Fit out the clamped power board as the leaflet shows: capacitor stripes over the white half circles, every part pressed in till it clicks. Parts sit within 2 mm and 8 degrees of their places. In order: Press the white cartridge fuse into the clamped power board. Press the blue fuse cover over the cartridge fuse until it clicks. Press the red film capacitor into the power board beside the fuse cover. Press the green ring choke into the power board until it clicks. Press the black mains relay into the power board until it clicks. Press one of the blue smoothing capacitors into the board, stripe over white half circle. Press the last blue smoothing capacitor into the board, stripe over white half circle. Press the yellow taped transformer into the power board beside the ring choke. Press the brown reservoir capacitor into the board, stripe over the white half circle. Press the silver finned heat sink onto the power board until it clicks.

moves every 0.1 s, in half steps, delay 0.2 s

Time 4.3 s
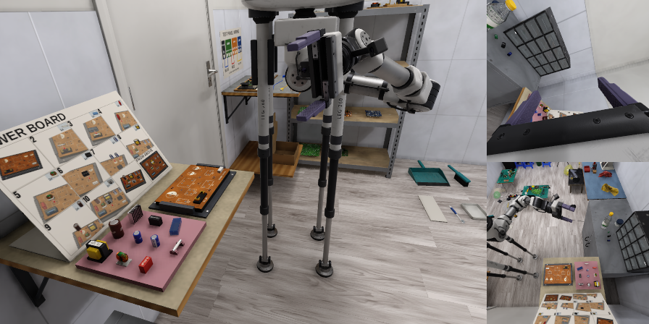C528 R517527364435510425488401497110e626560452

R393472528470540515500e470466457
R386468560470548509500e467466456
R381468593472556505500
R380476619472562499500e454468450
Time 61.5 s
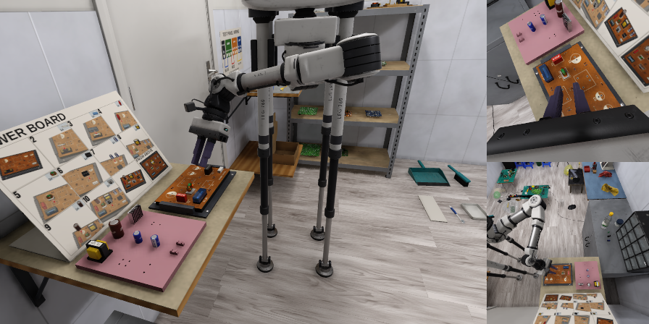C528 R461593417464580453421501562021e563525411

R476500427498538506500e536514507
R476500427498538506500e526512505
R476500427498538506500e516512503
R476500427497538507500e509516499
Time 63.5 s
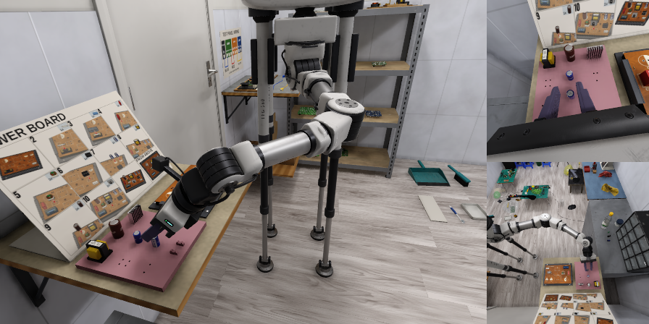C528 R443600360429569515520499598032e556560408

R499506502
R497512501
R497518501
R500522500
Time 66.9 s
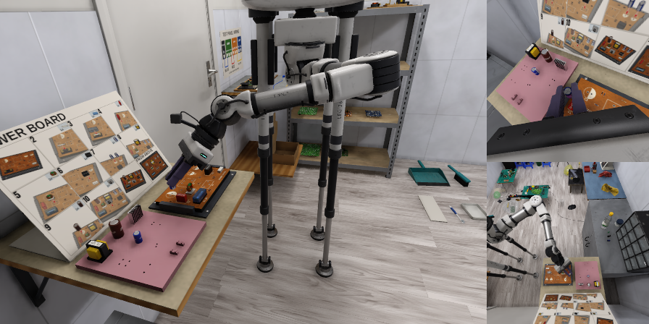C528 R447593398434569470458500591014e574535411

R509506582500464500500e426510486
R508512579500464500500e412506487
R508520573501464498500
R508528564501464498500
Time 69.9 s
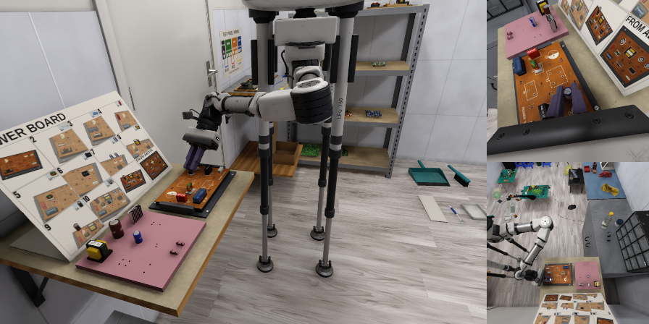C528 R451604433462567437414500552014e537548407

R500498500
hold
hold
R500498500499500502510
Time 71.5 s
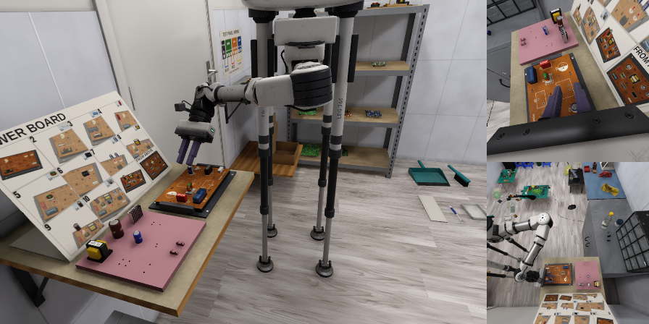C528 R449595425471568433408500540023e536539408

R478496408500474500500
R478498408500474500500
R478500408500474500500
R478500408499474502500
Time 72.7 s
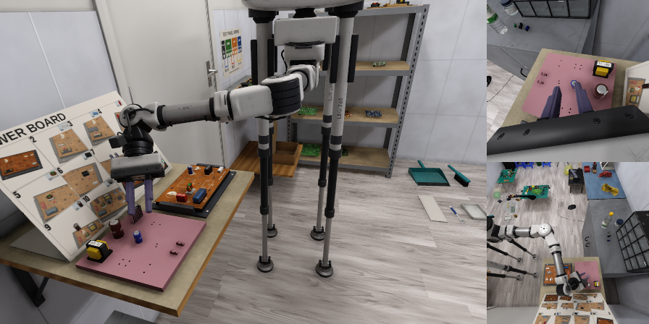C528 R436596367513568428402500482026e519544412

R494512482500494500500
R497506492
R499504497
hold
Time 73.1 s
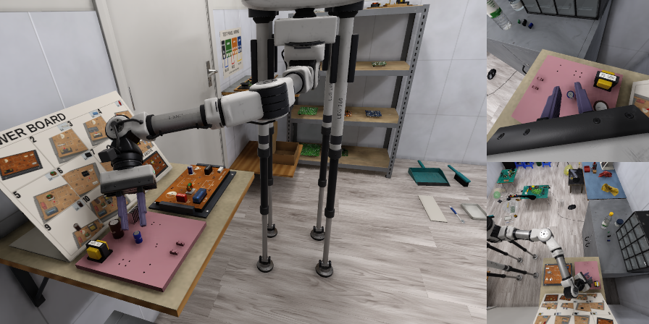C528 R435599361519568429403501474026e512547414

hold
hold
R500500500498498499500
hold
R499500502500500500500
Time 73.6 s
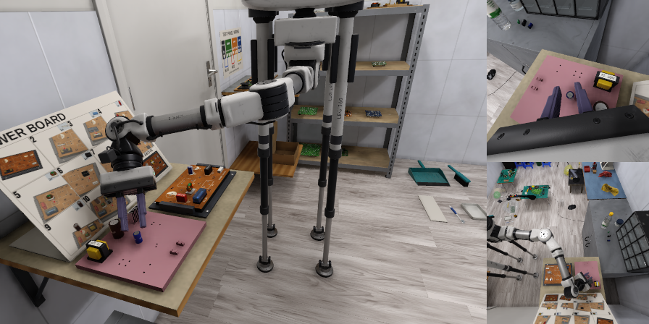C528 R435599361519568429403501474026e512547414

R500500500
R500504500
R500508500
R500514500
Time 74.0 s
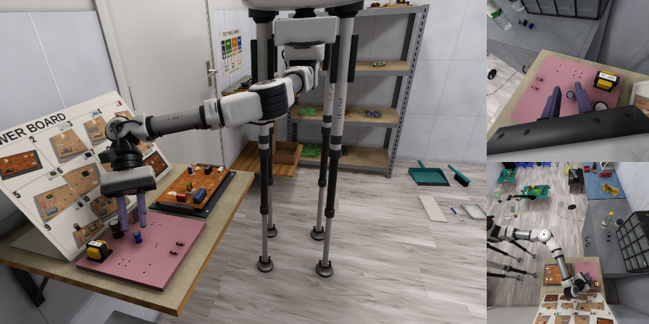C528 R435599361520568429403501474026e512547415

R500520500
R500522500
R500518500
R500514500
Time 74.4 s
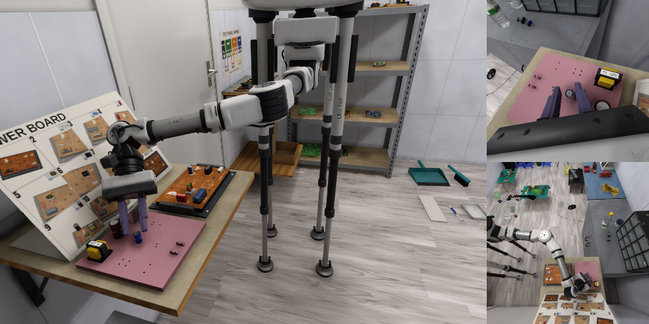C528 R435603361520568429403501474026e512549415

R500510500
R500506500
hold
R500500500502500501481
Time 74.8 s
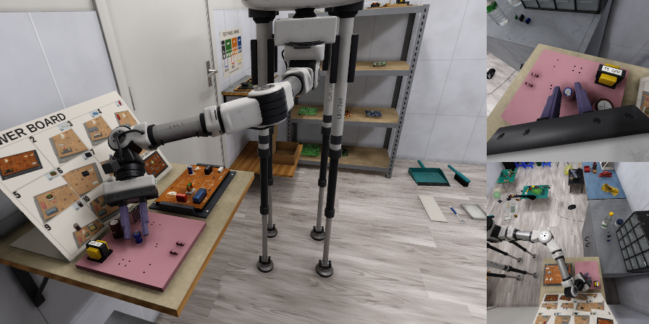C528 R435606361520568429403501474026e511550415

hold
hold
hold
hold
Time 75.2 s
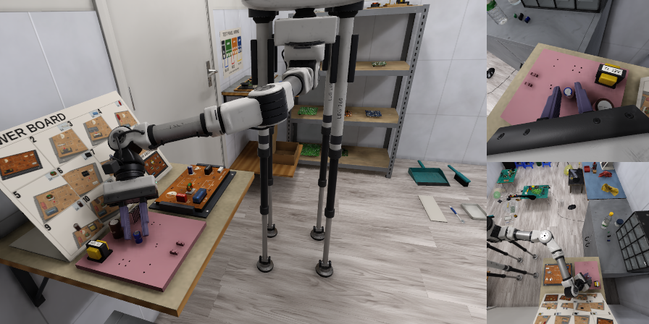C528 R435606361519568429403501474022e511550415

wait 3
R500492500
R500484500500502500500
R500472504500508500500
R502462512498516499500
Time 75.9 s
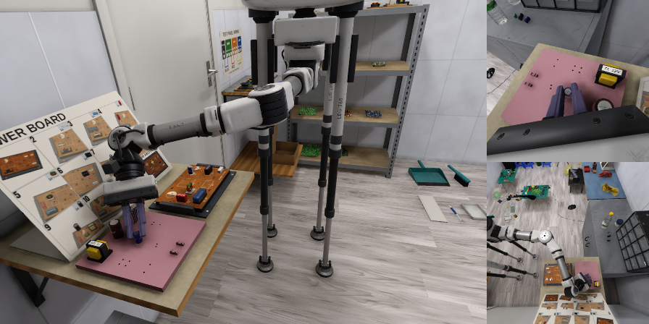C528 R434605361519568429403501474014e511550415

R505454519497526501500
R505456528499534502500
R509464536500536500500
R510476543501536498500
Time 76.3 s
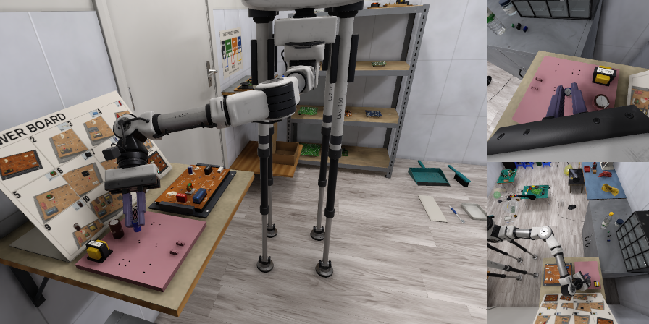C528 R435598364511567427401500486014e518545412

R510486548500536500500
R509494550502538501500
R510498548500538500500
R510500548500538500500e559484494
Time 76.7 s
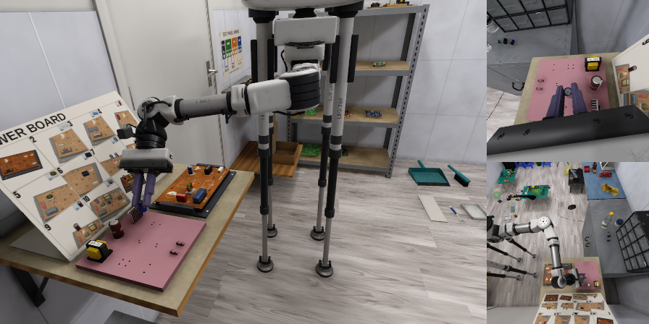C528 R437592373491567427401500513014e531540409

R510500548500538500500e558486496
R512500549500536500500
R512502549500536500500
R509502550501538498500
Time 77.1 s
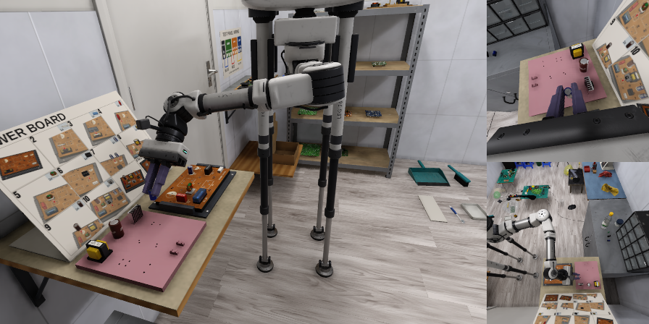C528 R439592384470568433409500540014e544537407

R509500550501538498500
R512500549500536500500
R512502549502536501500
R512502549502538501500e551488508
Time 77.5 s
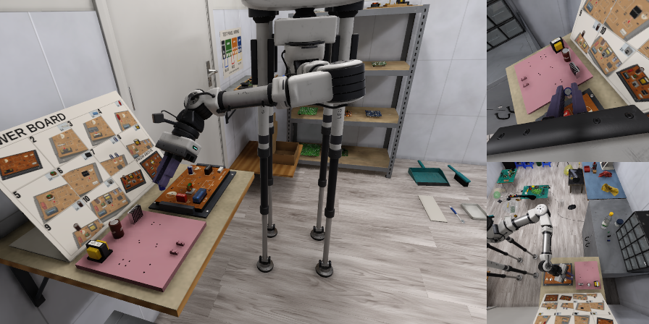C528 R441592395454568443423501564014e555537408

R509500550500538500500e542488509
R511500550500538500500e544488510
R511502550501538498500
R512502549501538498500
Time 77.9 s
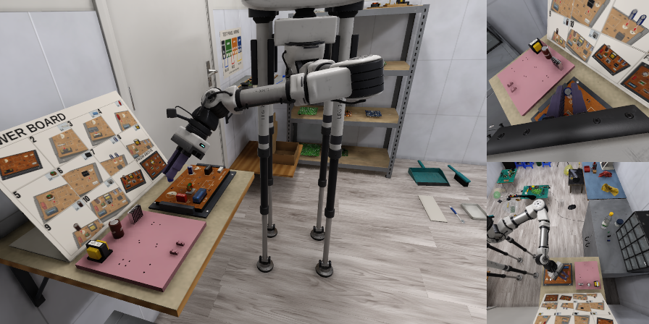C528 R444592405440568458444500583014e565535409

R511500550500538500500
R511500550500536500500
R511500550500538500500e518462514
R512500549500538500500e513450516
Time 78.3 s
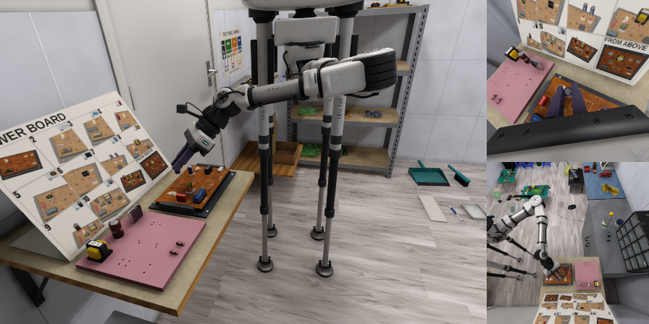C528 R446592416431568477469500595014e573532412

R513500551501538498500e510460513
R513502551501538498500e512484507
R513502551500538500500e508490506
R511504550500538500500e506496502
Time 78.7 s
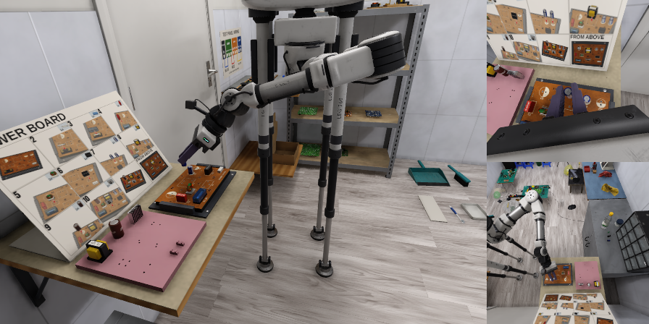C528 R449592427427569497496501600014e576524414

R512506544501538498500e506522496
R512512540501536498500
R509520530500530500500
R506526522500524500500
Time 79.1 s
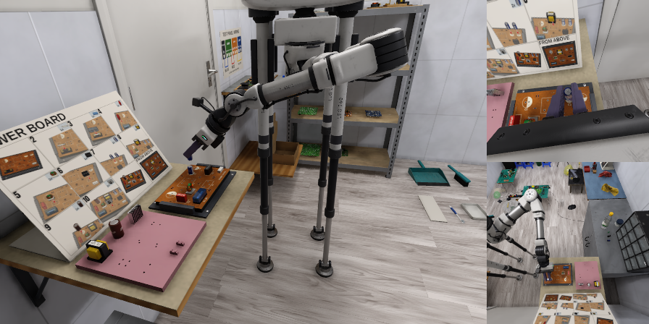C528 R451593438430569517524500597014e578525415

R503526512500516500500
R503524508500508500500
R501518503
R500510500
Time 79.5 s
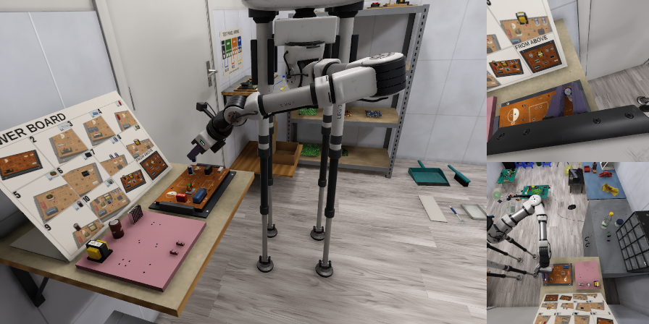C528 R453597443434569530541500591014e579536413

R500504500
hold
hold
R500500500501500498500
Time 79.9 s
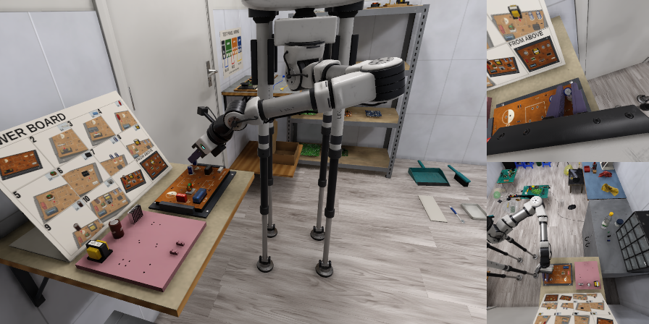C528 R453600443434569531542500591014e578538412

hold
hold
R500504500
R502508501
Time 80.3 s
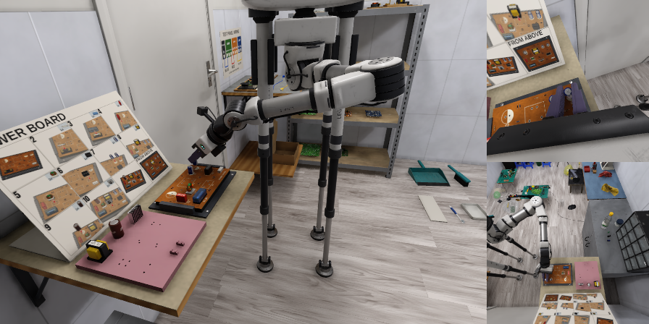C528 R453600443435569531542499591014e578538412

R502510501
R500510500
R500508500
R500508500
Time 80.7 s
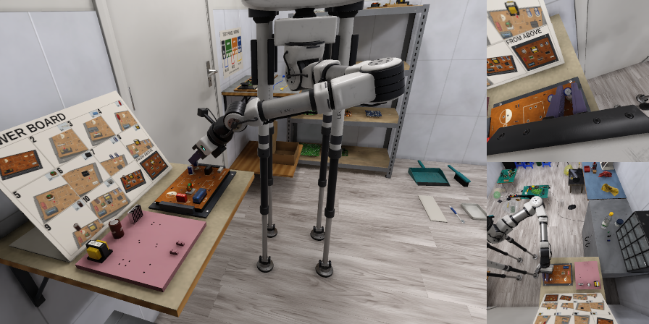C528 R453601443435569531542499591014e578539412

R500510500500502500500
R500512500
R500514500
R500516500
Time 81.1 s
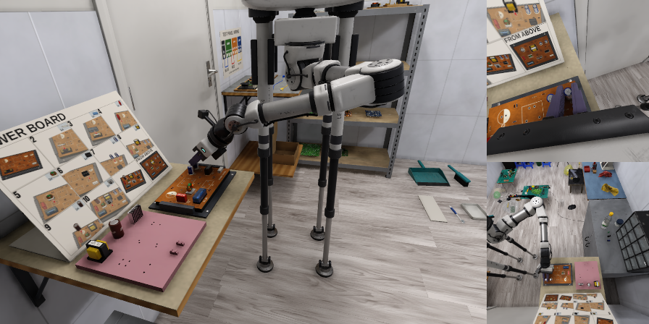C528 R453603443434569531542500591014e578540412

R500518500
R500520500
hold
hold
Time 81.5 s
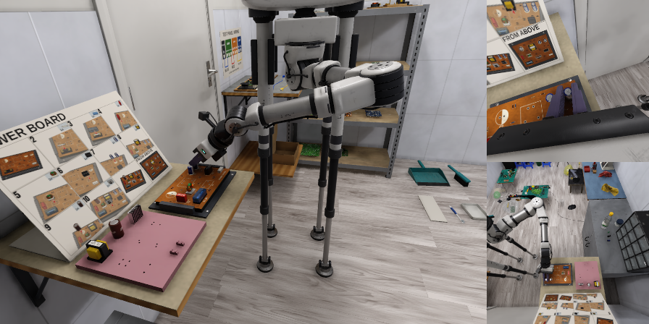C528 R453604443434568531543500590014e578541412

R500512500
R500508500
R500504500
R500500500
hold
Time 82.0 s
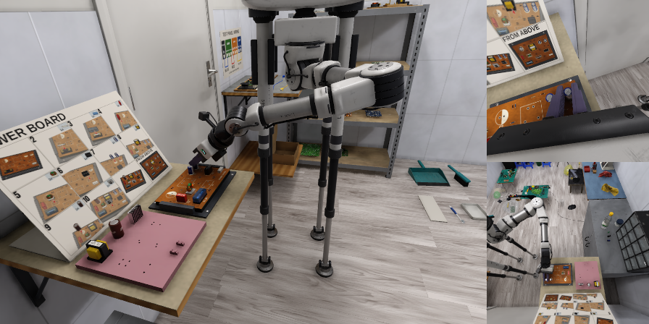C528 R453604443434568531543500590014e578541412

hold
R500500500500500500510
R500500500500500500509
hold
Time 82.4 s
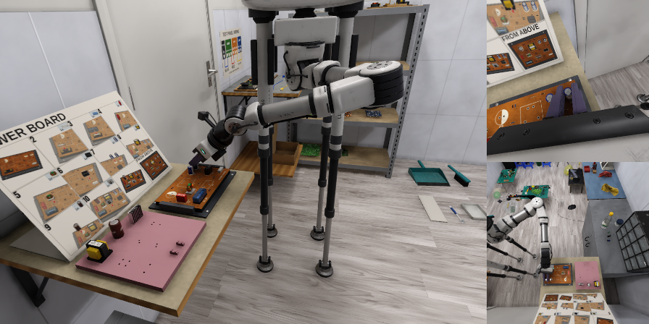C528 R453604443435569531543499590014e578540412

hold
R500496500
R500488500
R500476500
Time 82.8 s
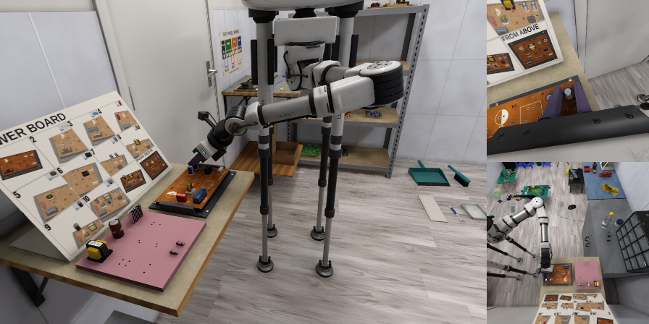C528 R453604443435569531543499590023e578540412

R500466500
R500462496500496500500
R496460490500488500500
R489468476500478500500
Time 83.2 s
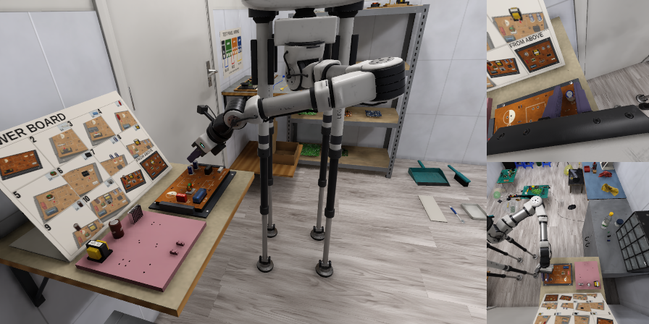C528 R453598443434569531542500591023e579538412

R481478462501470503500
R476488449501466503500
R471494436501464503500e477462503
R468498428499464502535e481500494
